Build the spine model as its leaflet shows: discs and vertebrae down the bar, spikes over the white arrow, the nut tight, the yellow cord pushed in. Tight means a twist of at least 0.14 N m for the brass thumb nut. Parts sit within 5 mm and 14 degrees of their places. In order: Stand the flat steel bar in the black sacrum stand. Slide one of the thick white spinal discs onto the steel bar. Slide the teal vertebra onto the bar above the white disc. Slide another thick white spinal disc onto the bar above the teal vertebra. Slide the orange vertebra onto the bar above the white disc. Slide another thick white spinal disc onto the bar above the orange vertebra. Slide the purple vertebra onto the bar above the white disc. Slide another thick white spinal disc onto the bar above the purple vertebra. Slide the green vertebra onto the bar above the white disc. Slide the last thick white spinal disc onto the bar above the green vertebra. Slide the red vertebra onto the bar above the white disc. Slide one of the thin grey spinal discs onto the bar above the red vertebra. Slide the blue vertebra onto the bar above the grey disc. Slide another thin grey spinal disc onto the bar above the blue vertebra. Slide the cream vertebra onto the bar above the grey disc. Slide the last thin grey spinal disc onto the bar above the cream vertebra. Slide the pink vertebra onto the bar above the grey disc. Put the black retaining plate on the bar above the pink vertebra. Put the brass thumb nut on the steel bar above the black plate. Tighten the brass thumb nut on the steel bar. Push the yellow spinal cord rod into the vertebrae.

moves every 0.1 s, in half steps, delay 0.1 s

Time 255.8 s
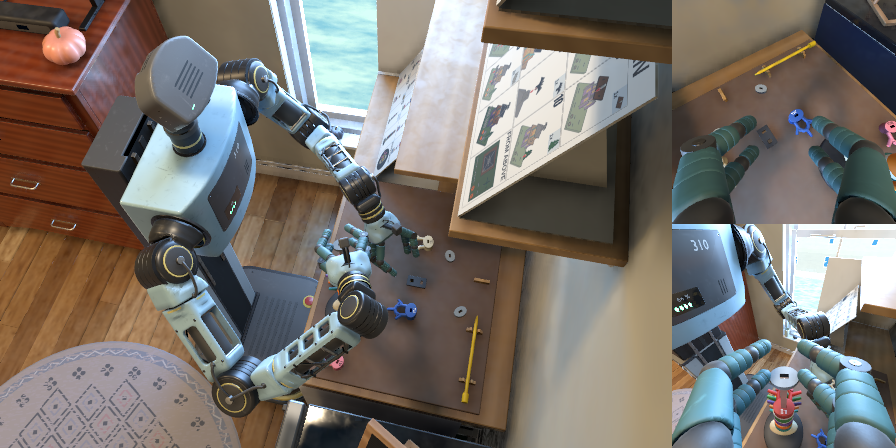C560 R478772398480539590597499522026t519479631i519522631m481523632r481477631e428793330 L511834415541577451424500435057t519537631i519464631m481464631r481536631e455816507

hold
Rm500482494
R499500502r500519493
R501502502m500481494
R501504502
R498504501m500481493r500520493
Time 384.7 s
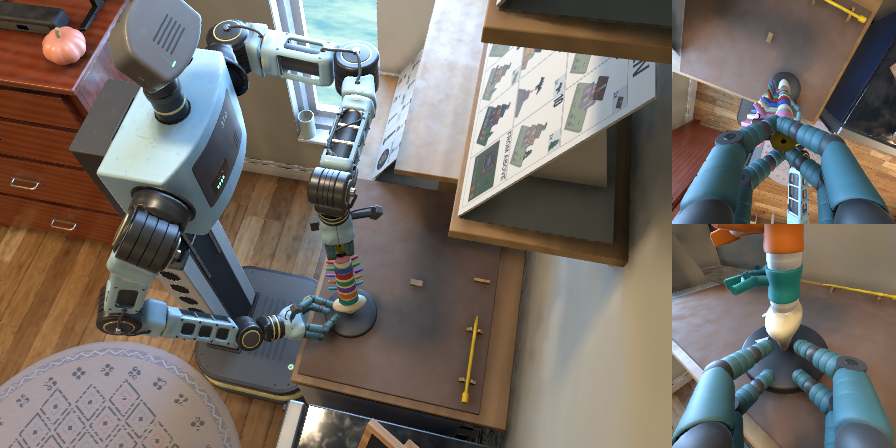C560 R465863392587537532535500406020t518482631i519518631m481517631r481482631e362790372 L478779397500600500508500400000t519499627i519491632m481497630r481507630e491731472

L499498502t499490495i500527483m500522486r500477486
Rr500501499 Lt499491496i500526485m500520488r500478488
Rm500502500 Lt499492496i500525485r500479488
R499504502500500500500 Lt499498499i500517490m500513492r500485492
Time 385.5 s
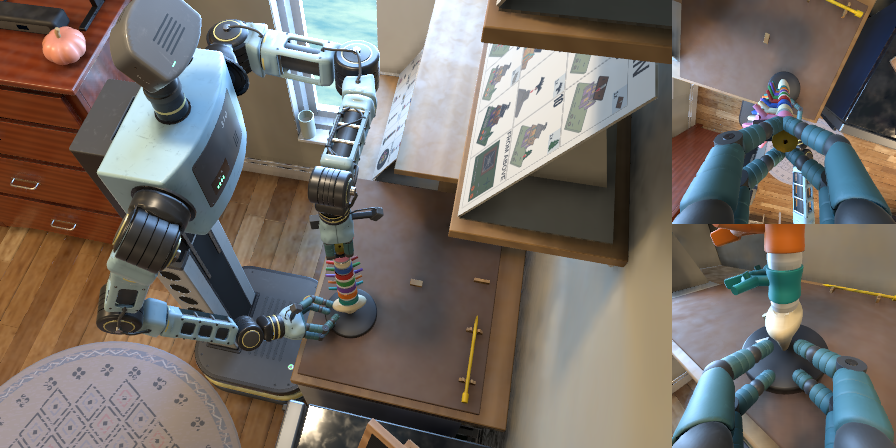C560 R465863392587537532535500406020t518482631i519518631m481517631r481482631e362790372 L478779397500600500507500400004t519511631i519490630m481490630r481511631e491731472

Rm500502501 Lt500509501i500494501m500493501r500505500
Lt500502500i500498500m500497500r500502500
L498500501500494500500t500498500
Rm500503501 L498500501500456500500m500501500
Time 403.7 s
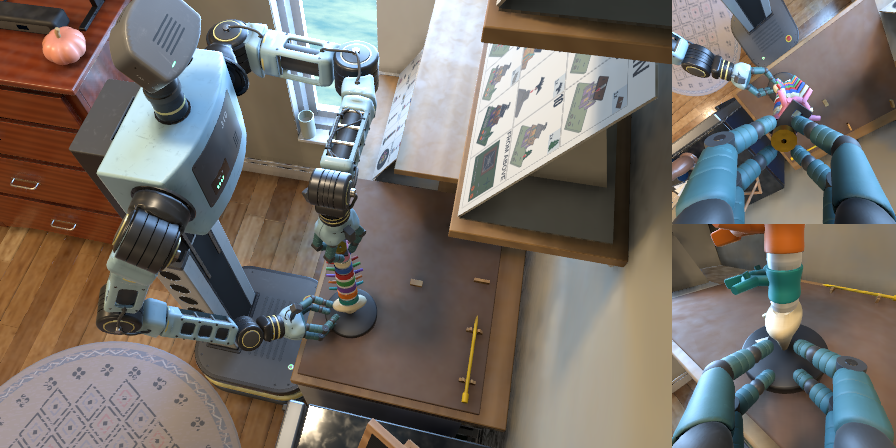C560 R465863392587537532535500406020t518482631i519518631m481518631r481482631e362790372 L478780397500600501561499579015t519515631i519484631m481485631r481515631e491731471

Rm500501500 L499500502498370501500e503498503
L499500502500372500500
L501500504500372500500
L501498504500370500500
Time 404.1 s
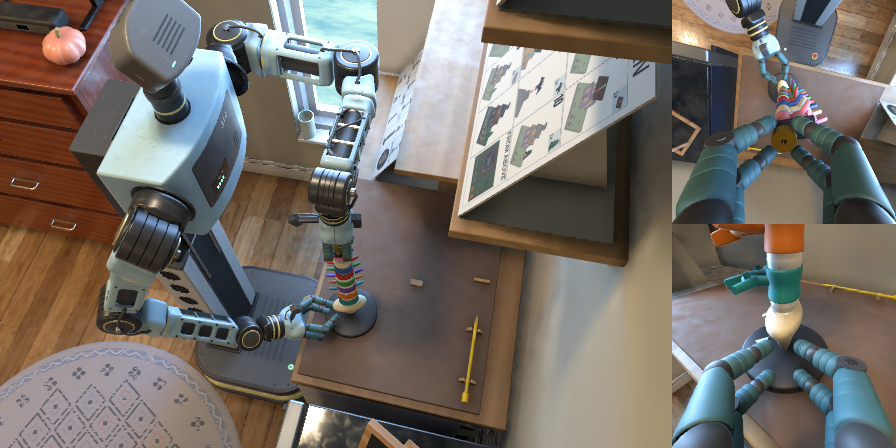C560 R465863392587537532535500406020t518482631i519518631m481518631r481482631e362790372 L478780397500600500486500599015t519515631i519484631m481485631r481515631e491731472

L499500502498370501500e503500503
L499500502498370501500
L499500502500370500500
L499498502500370500500
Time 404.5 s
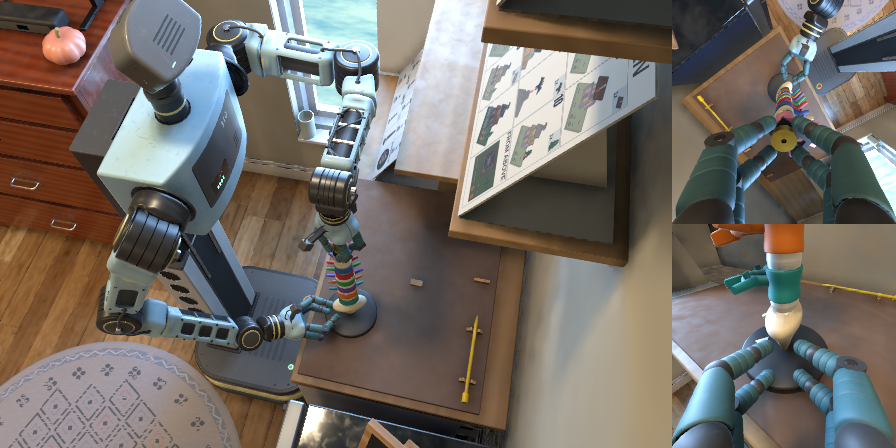C560 R465863392587537533535500406020t518482631i519518631m481518631r481482631e362790372 L478780397500600500419500558015t519515631i519484631m481485631r481515631e491731472

L499498502500372500500e502496501
Rm500501501 L499500502500372500500
L499500502500370500500
L497500503500370500500
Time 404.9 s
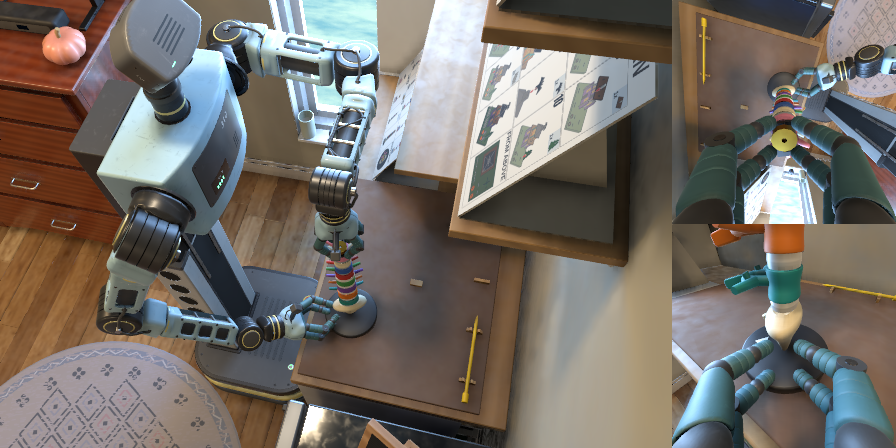C560 R465863392587537532535500406020t518482631i519518631m481518631r481482631e362790372 L478780397500600500402500482015t519515631i519484631m481485631r481515631e491731472

Rr500499500 L497498503499370498500
L499500502499378498500e502496499
L499500502500416500500
L499500502500458500500
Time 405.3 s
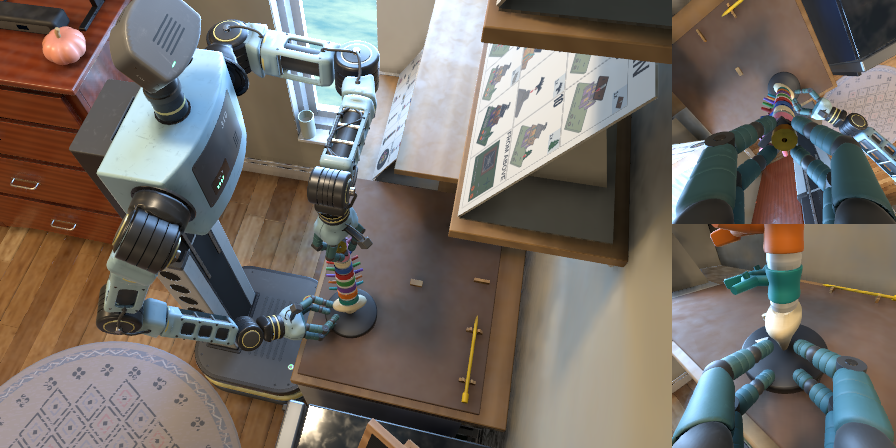C560 R465863392587537532535500406020t518482631i519518631m481518631r481482631e362790372 L478780397500600500438500422015t519515631i519484631m481485631r481515631e491731472

hold
hold
hold
Lt500494500i500505500m500505500r500495500
hold
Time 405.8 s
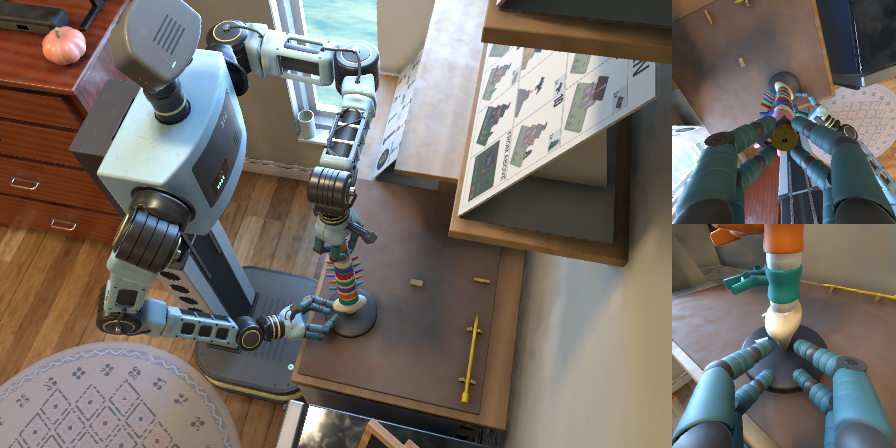C560 R466863392587537532535500406020t518482631i519518631m481518631r481482631e362790372 L478780397500600500442500418013t519514631i519485631m481485631r481515631e491731472

Lt500494500i500505500m500505500r500495500
Lt500494500i500505500m500505500r500495500
L498498501500506500500t500494500i500505500m500505500r500495500
L501498502500544500500i500505500m500505500r500495500
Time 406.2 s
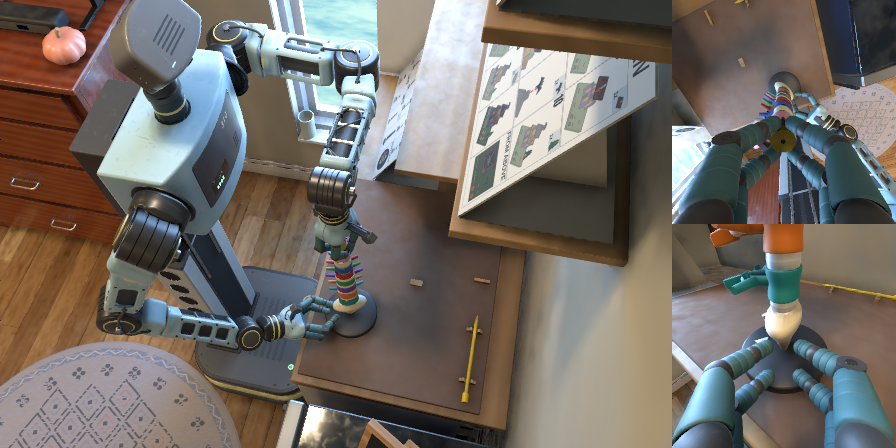C560 R466863392587537532535500406020t518482631i519518631m481518631r481482631e362790372 L478780397500600500442500419000t519507632i519491631m481491631r481509631e491731472

Rm500502500 L501500502500586500500t500498500r500497500
Rr500500501 L501500502500616500500t500491495i500513494m500513494r500488494
L501500502500626500500t500483490i500525485m500524485r500476485
L501500502500630500500t500478485i500532477m500531477r500468477e502496501
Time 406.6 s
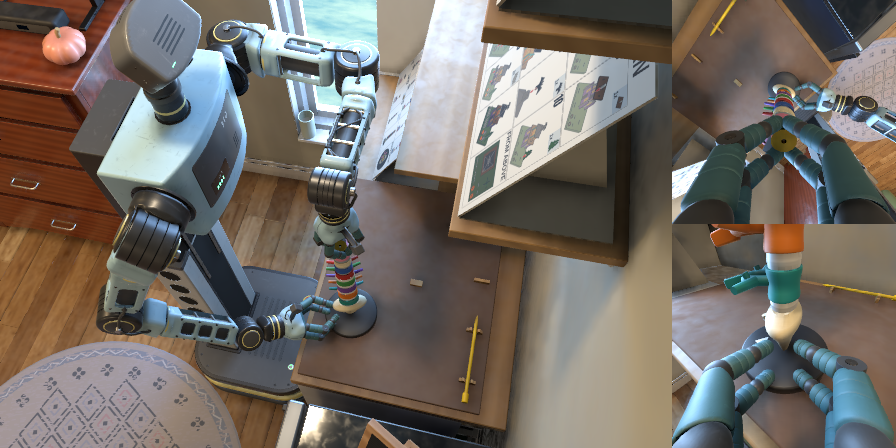C560 R465863392587537532535500406020t518482631i519518631m481518631r481482631e362790372 L478780397500600500406500467000t519504631i519493631m481495630r481506631e491732472

L499500502500630500500m500529479
L499498502500630500500t499482488m500529479
L501498502500630500500t499482489i500531478
Rm500501501r500499500 L500498500501630502500
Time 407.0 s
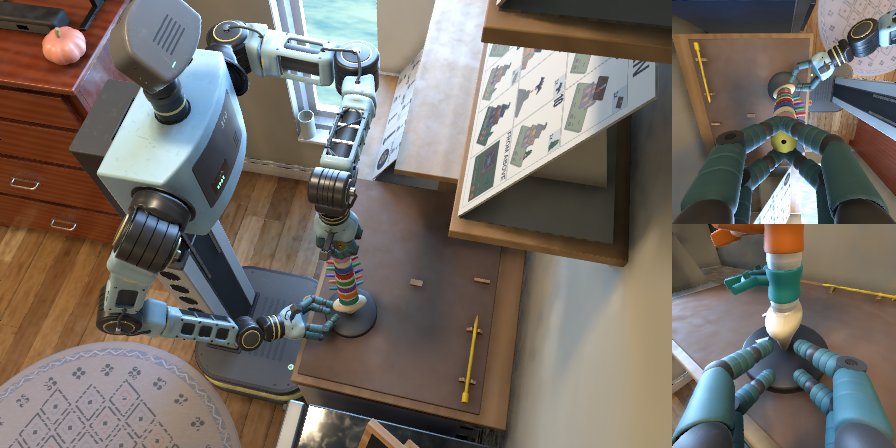C560 R465863392587537533535500406020t518482631i519518631m481519631r481482631e362790372 L478780397500600500411500545000t519500628i519494630m481498629r481505630e491732472

L500498500501624502500m500526481e502496499
L498498501500586500500r500470479
hold
L499498502500512500500
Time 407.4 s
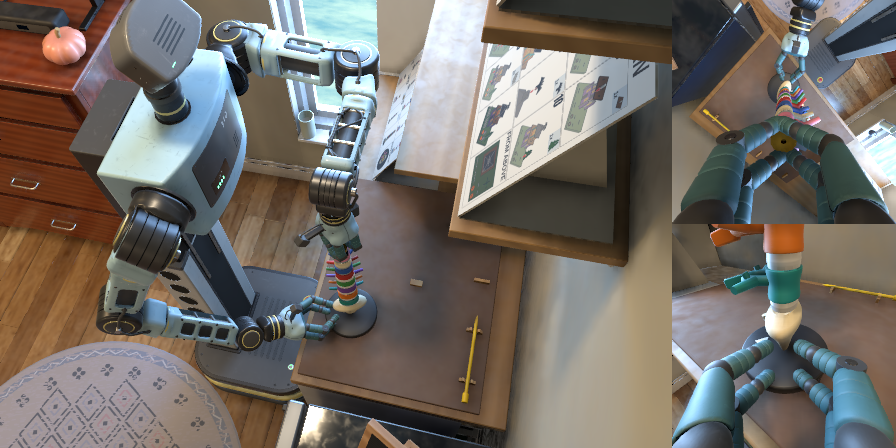C560 R465863392587537532535500406020t518482631i519518631m481518631r481482631e362790372 L478780397500600500449500586000t520499628i519493631m481498628r481506630e491731472

Lt499484490
hold
L499500502500508500500
L499500502500544500500r500469478
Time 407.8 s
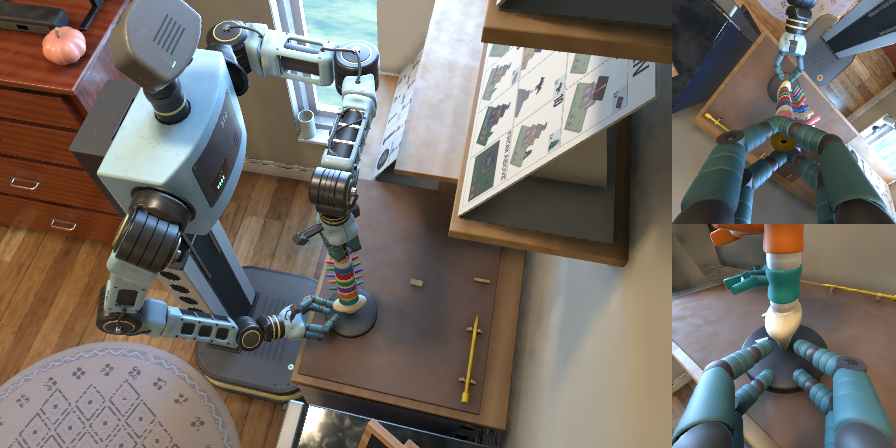C560 R465863392587537532535500406020t518482631i519518631m481518631r481482631e362790372 L478780397500600500451500587000t520498627i519492632m481499628r481506631e491731472

L499500502500586500500
L500500500500616500500
L500498500500628500500m500523483
L498498501500630500500i500534476e501496498
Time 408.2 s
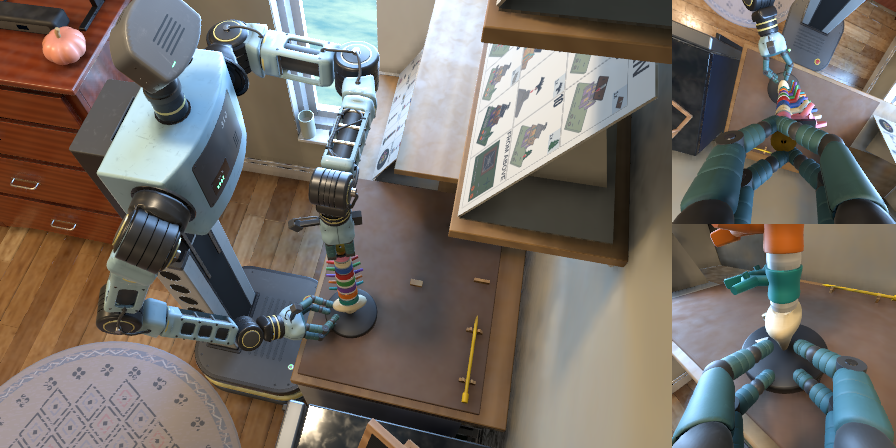C560 R465863392587537532535500406020t518482631i519518631m481518631r481482631e362790372 L479780397500600500510500599000t520498627i519491632m481501627r481507631e491732472

L498498501500630500500r500468477
L498500501500630500500t499486491
L498500501500630500500
L497498503500630500500r500466476e500496500
